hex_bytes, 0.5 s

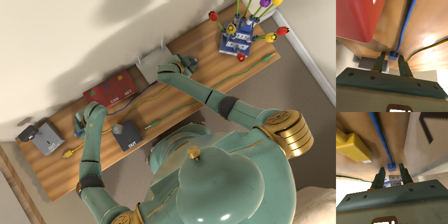R 113 1211 337, 55 71 44, -62 0 78, 39. L -395 1211 17, -55 76 -35, 54 1 -84, 36. Base. Camera 1227, 0 100 9, 100 0 0

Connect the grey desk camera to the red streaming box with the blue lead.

8037FE8037F0805813FD18058038077FA7F6803FFF7FC7FF800
